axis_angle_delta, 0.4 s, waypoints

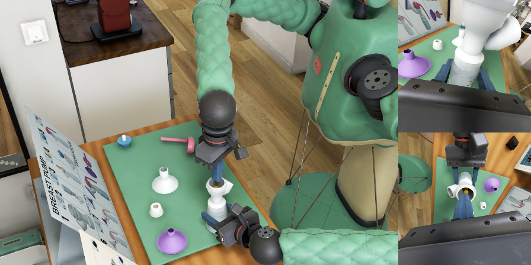R 641 446 204, 0 0 -100, 78 62 0, 0. L 646 440 64, 39 -88 -27, -92 -40 0, 54. Camera 854 1265 1041, -16 -76 -64, -97 22 -2

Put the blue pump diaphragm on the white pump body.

right position: 3.3 -6.5 0.8; rotation: -0.77 0.60 -0.20 0.2; gripper: 2.5
left position: 0.0 -0.1 0.0; rotation: 0.83 -0.17 0.52 0.1; gripper: 4.4
